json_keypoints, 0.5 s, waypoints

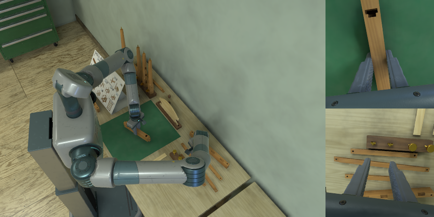R 630 -95 964, -1 0 -100, -29 96 0, 40. L 337 281 796, 0 -1 -100, -75 -66 0, 26. Base. Camera 253 -760 2448, 15 58 -80, 97 -23 2
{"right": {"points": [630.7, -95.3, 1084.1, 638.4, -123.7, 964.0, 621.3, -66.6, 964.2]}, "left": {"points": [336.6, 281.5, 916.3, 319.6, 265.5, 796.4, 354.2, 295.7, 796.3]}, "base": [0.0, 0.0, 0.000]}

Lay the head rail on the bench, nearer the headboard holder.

{"right": {"points": [618.3, -122.8, 969.4, 629.2, -150.6, 849.4, 608.7, -94.6, 849.4]}, "left": {"points": [336.3, 282.9, 907.4, 329.0, 274.9, 787.4, 344.1, 288.0, 787.3]}}
